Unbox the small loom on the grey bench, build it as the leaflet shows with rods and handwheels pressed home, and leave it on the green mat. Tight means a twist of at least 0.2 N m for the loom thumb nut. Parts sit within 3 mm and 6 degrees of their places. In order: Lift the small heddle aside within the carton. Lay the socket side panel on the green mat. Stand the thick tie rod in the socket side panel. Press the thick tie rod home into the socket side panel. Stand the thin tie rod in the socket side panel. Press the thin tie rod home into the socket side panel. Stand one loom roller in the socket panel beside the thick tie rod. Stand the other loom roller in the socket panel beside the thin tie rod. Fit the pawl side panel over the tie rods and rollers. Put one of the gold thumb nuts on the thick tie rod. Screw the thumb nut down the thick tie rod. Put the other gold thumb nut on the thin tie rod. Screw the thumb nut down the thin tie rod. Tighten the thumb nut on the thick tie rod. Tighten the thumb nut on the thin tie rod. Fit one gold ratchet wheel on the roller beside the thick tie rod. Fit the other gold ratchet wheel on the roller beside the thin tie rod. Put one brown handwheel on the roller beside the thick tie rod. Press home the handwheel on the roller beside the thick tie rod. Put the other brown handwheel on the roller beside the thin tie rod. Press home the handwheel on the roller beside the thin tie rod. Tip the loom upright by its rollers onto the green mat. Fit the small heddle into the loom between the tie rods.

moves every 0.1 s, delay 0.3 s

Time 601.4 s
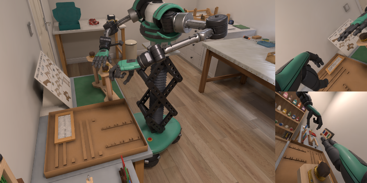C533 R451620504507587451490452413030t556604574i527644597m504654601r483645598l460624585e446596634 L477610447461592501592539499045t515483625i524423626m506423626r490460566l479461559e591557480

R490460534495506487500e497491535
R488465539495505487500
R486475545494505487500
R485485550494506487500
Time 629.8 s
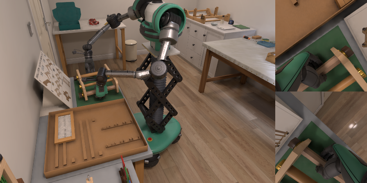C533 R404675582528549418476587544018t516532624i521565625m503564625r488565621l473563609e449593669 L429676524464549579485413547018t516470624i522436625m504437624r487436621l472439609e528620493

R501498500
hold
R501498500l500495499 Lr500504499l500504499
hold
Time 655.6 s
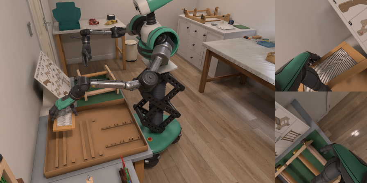C533 R401646593537550422458584534084t515501626i524599626m506600626r490540566l479539559e450621684 L404657446484599503596515526096t515511624i521397625m504399626r487398622l472403606e515627474

R501475496497483509500t500500499i500497500m500495500 L520469515507510513500
R501475496497483510500t500503500i500495500m500495500 L520469515507510513500
R501475497497483510500t500505500i500494500m500495500 L520469515506510513500e528496495
R502475497497483509500m500495500 L520470516506510513500
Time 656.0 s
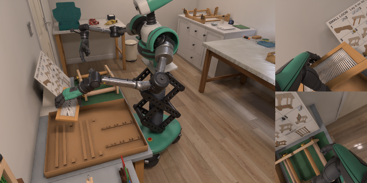C533 R402636592548553430441578518078t515501624i524594625m506594625r490540566l478539560e448619682 L412645452468594515594530515096t514511623i521397625m504399626r487398622l472403606e528628470

R502475496497483509500t500504500i500495500m500495500 L520472518507510512500
R502475496497483509500t500504500i500495500m500495500 L520474521507510512500
R501475496497483509500t500504500i500495500m500495500 L519477523507510513500
R501475496497483509500t500504500i500495500m500495500 L518480526506510513500
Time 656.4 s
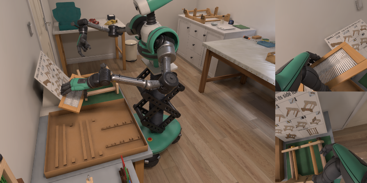C533 R403626591556558441428570500067t515506624i523588625m506588625r490540566l478539560e445616679 L419632460455585527589546505096t514511623i521397625m504399626r487398622l472403606e539627469

R501474497497483510500t500504500i500495500m500495500 L517483529506510513500
R502474497496483510500t500504500i500495500m500495500 L516486532506510513500
R503475497497483509500t500504500i500495500m500495500 L515491534507510513500
R503475496497483509500t500504500i500495500m500495500 L514494534507509512500
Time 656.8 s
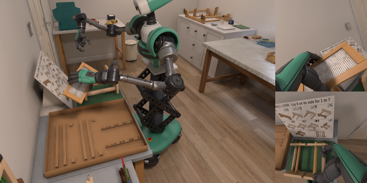C533 R404616590561563453422559479056t515511624i523581625m506581625r490540566l478539560e442613674 L426624470445573540579561498096t514511623i521397625m504399626r487398622l472403606e546633472

R503475495497483509500t500504500 L512497535507509512500
R503475494497483509500t500504500 L511499536506510513500
R504476494497483509500i500499500m500498500 L510501537506510513500
R506476493497483510500t501513498i500493499m500493498r500500498l501501498 L510501536506510513500
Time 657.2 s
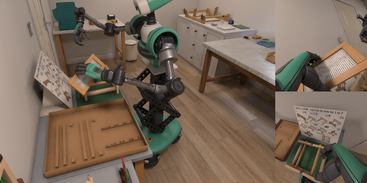C533 R405607588562570465423547457045t515515624i523575625m506575625r490540566l478539560e438610670 L431620485439559553567574494096t514511623i521397625m504399626r487398622l472403606e548644480

R508477491497483510500t500503500i500498500m500498500r500500499l501500500 L510501537506510512500e497523527
R509478489497484509500t500499500i500502500m500502500r500500501 L510501536506510513500e496521527
R511481487497484509500r500500501l500500501 L510501537506510513500t501474504i499512503r501504501
R513483485497483509500 L509501536506510513500
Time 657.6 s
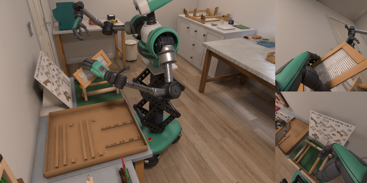C533 R407597586559577477430535438031t516524624i523570625m506570624r490540565l479539559e435606663 L435620500438542566551586493096t514511623i521397625m504399626r487398622l472403606e547655492

R514485484497483509500e496490486 L509501537506510512500
R515488483497483509500 L509502536506510512500
R516490482496483509500 L507502537506510513500
R517493481496483509500 L503502536506510513500
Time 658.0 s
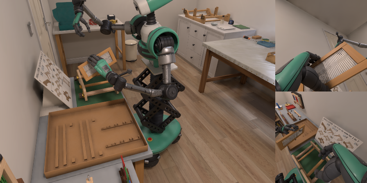C533 R411590580553584487443524421039t515520624i523574625m506574625r490540566l479539560e433602657 L439620516441526577534594494096t515511623i521397625m504399626r488399622l472403606e545663504

R516495481497483510500 L493502534506509512500
R516497481497483510500 L482501530506509512500e469505516
R517498481497483509500 L472501524505509512500e461499503
R517499481497483509500 L467501517505509512500e456494498
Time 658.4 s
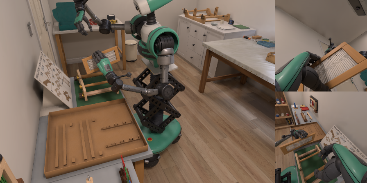C533 R417588573543590495461514409040t515520624i523574625m506574625r490540566l479539560e432600651 L440621531449509586516599499096t515511623i521397625m504399626r488399622l472403606e539668516

R517499480497483509500 L471501512504507509500
R518499481497483509500 L478500509503504505500
R519499481497483509500 L489500505501502502500
R519499482497484509500 L497499502t499474504i500513503r500502500
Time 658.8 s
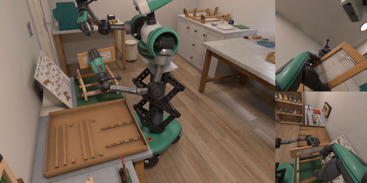C533 R424587565532595501483506402040t515520624i523574625m506574625r490540566l479539560e431599644 L429620539460495591500600506096t515511623i521397625m504399626r488399622l472403606e522666517

R518499481497484509500
R518499481497483509500
R518500481497483509500
R517501482497483509500 Li500512503r500504501
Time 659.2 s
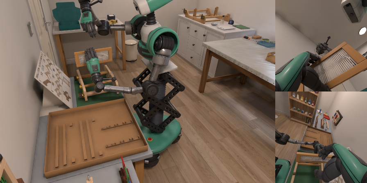C533 R430587558518598503506502400040t515520624i523574625m506574625r490540566l479539560e431599637 L426620541462493592498600507096t515511623i521397625m504399626r488399622l472403606e519665518

R517504483497484509500
R515508484497486508500
R510514490498491505500
R504516496499495502500 Lm500509501r501502500
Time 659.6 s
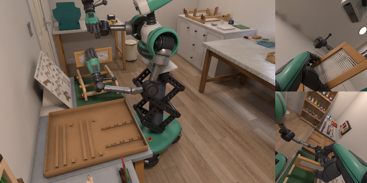C533 R437588550505600502529500404040t515520624i523574625m506574625r490540566l479539560e432598630 L426620541461493592498600507096t515511623i521397625m504400626r488399622l472403606e519665518

R501512500499498501500
R500504501
hold
hold
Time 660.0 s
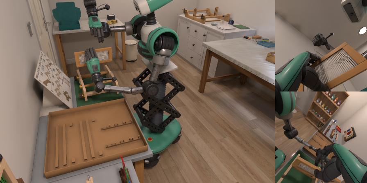C533 R439593547500600500538500408040t515520624i523574625m506574625r490540566l479539560e432601629 L426620540461493592498600507096t514512623i521397625m504400626r488399622l472403606e519666518

R498508498502498501500t500503500i500498500m500498500 Li499512503m500509500r500503501
R496516496504497501500t500505500m500499500
R496522495505497501500t501516497i499493499m500493498r500500498l500500498
R498523496504497502500t500501500i501500500m501500500r500501500l501500500e500505501
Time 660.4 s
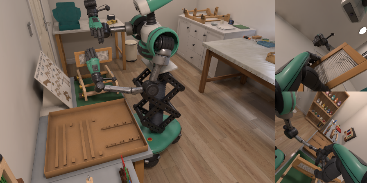C533 R439594547499600500539501408039t515520624i523574625m506574625r490540566l479539560e432602629 L426620541461493592498600507096t514512623i521397625m504400626r488399622l472403606e519665518

R499523499t501511498i500494499m500494499r500500499l500500499
R500520501t499493502i501501501m500501502r500500501l500500501
R500515502t499494501
R500510501m500502501
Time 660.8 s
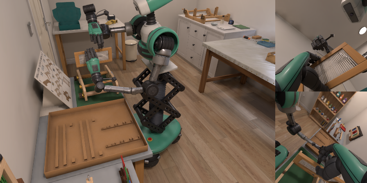C533 R437604546497600506542507410026t516529623i524570625m506570624r490540565l479539559e433604629 L426621540461493592498600507096t514512623i521397625m504400626r488399622l472403606e519666518

R500505500t500497500
L500500500
hold
Rt500505500i500494500m500495500 Lt501473505r500502500
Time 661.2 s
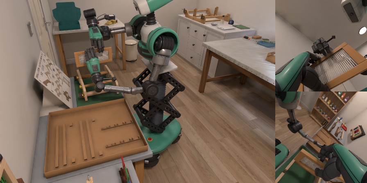C533 R437609546497600506542506410032t515523624i524571626m506570625r490540566l479539560e433607631 L426620541461493592498600507096t514512623i521397625m504400626r488399622l472403606e519666518

hold
Rt500505500i500494500m500495500
Rt500504500i500494500m500495500
Rt500504500i500494500m500495500
Rt500504500i499493500m500495500
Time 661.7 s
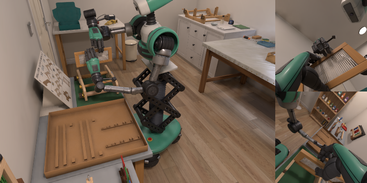C533 R437609546497600506542506410023t515528624i524565626m506566625r490540566l479539560e433607631 L426621541461493592498600507096t515512623i521397625m504400626r488399622l472403606e519666518

Rt500504500i499493500m500494500
Rt500504500i500493500m500494500
Rt500499500i500498499m500494500
Rt500507498i499494498m500497498
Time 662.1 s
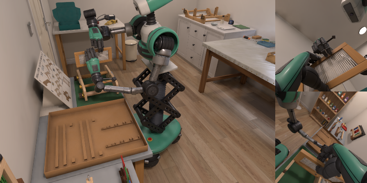C533 R437609546497600506542506410012t515532624i524558626m506560626r490540566l479539560e433607631 L426621541461493592498600507096t515512623i521397625m504400626r488399622l472403606e519666518

Rt502522492i497489495m499492495r500500498l500500498
Rt504534485i496483493m499487492r500500497l501500497
Rt505536482i496481491m499484491r500500497
Ri496481491r500500497l501501497
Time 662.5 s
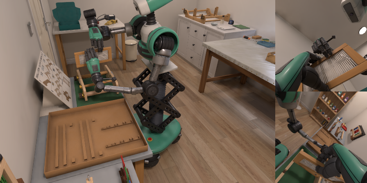C533 R437609546497600506542506410008t515532625i524555626m506556625r490540566l479539560e433607631 L426621541461493592498600506096t515512623i521397625m504400626r488399622l472403606e519666518

Rt505535483i498480491r500500497
Rr500500497l500500498
Rr500500497l500500498
hold
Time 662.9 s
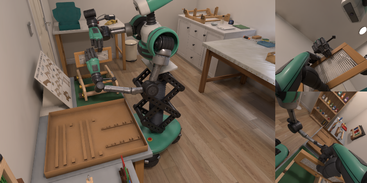C533 R437609546497600505542506410006t514535624i520555626m504555625r490540562l479540556e433607631 L426621541461493592498600507096t515512623i521397625m504400626r488399622l472403606e519666518

Rr500501497l500501498
Lt500487504i500506502m500504501
Lt501500500i500499500m500500501r500500501
Rt505534483r499501499l500501499 Lt500501500m500499500r500499500l500499500
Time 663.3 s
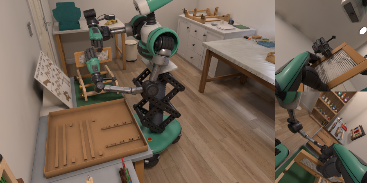C533 R437609546497600505542506410006t514535624i520555626m504555625r491540558l479540553e433607631 L426621541461493592498600507096t515512623i521397625m503400626r488399622l472403606e519666518

Rt504533484i499478490 Lt500505498i500496498m500497499r500497500l500498499
Lt500504498i500496498m500497499r500497499l500498499
R500499500500500500500t503533484r500502499 Lt500504499i500495498m500496500r500496500l500497498
Ri495480491 Lt500508496i500488493m500490496r500491496l500492495
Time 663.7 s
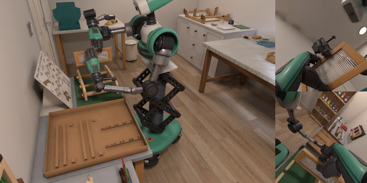C533 R437609546497600506542506410006t515535624i521556626m504555625r490542557l478541552e433607631 L426620541461493592498600507096t515512623i521398625m503399626r488398622l472403606e519666518

Li501485492r500491496l499487492
Lt500503498i501492496m501493497l499487492
Li500499500m501497499
Lt500499500r500499499
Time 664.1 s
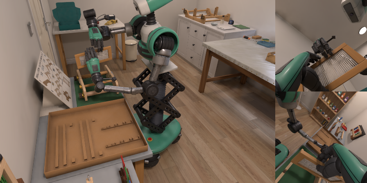C533 R437609546497600506542506410006t514534624i526554626m504556625r490543556l478542551e433607631 L426621541461493592498600507096t515520619i521388620m503390623r488389619l473397603e519666518

Lm500500499
Li500501500m500500499
hold
hold
Rt505534483m501483490 L504500490
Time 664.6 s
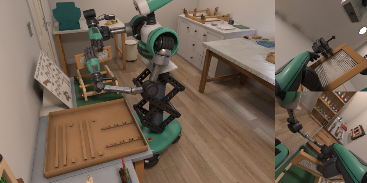C533 R437609546497600506542506410006t514534624i526554626m504556625r490543556l478542551e433607631 L426620541461493592498600507096t515519619i521388620m504387621r488387618l472389597e519666518

L509501479499499500500
L514501471495498497500
R501500501 L518499471491497494500
R500506506499501500500 L519497475488495491500e527494470
R498513512497503500500t506535483i493481491m504483490 L519497480487494490500e530492470
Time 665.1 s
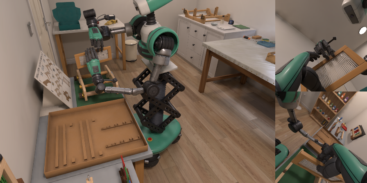C533 R437609546497600506542506410006t513534624i526553626m501555625r490543556l478542551e433607631 L429621534460496592499600504096t515519619i521388620m504387621r488387618l472389597e521665515

R496517516495504500500 L519496485486494490500
R496518517495504500500 L520496488485494490500
R496519517495504500500m499483490 L520495488485494489500
R496519517495505500500 L520495487485494489500
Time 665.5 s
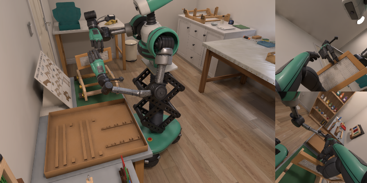C533 R436613550497600502539503408006t514534624i527552625m506556625r490543556l478542551e433612637 L436621524454518587513598487096t515519619i521388620m504387621r488386618l472389597e533663503

R497519517495505500500 L520496488485494489500
R497519517495504501500t507535483i492481490m501482490 L521496489485494490500
R497520515496504501500 L520496489485494490500e528476476
R497521512497503500500 L520496488485494489500e527473477
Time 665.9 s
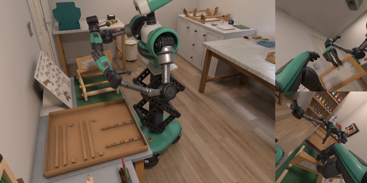C533 R435621556497600495533496406006t513534624i527552625m504556625r490543556l478542551e435620649 L444620518452543576530590468096t515519619i521388620m504387621r488386618l472389597e545656492

R498519506498502500500 L520496488486494489500e524473480
R500514502 L520496488486494489500
R501508500 L519496488485494490500
L518496489485494490500
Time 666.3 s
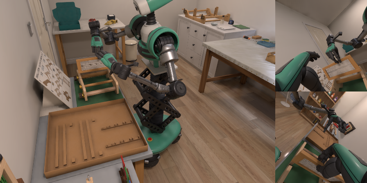C533 R434629561496599490529492405006t514534624i523554626m504555625r490543556l478542551e439626657 L452619513453565561546576454096t515519619i521388620m504387621r488386618l472389597e556646483

L517497490486494490500
L516498490488495491500
L514498491490496493500
L511498493493498495500
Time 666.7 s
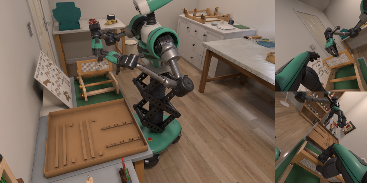C533 R434632561496599490529492405006t514534624i523554626m504555625r490543556l478542551e440627658 L460618507459581542560558445096t515519619i521388620m504387621r488386618l472389597e563637479

L506498496496499497500
hold
hold
hold
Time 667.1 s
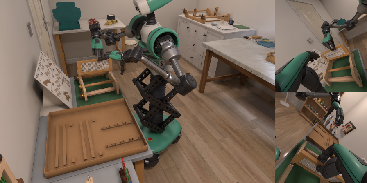C533 R434632561496599491529492405006t514534624i523554626m504555625r490543556l478542551e440627658 L465618504464588531566547442096t515519619i521388620m504387621r488386618l472389597e564634477

R500501499500499500500
R500503499501497500500
R500505498501496501500
R500505498501496501500
R500505498501497501500
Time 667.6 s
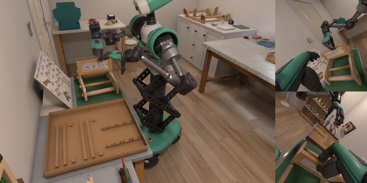C533 R434632561496600491531493405006t514534624i523554626m504555625r490543556l478542551e440627658 L465618504465588531566547442096t515519619i521388620m504387621r488386618l472389597e564634477

R500504498501497500500 L501500500
R500502499
R500500500500499500500
hold
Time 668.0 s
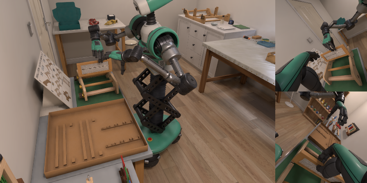C533 R434634560495600492535494407006t514534624i523554626m504555625r490543556l478542551e440628656 L465618504465588531566547442096t515519619i521388620m504387621r488386618l472389597e564634477

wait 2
R501500500
R501502500500500501500t505536483m501485491
R501504500
R500505500m502484490
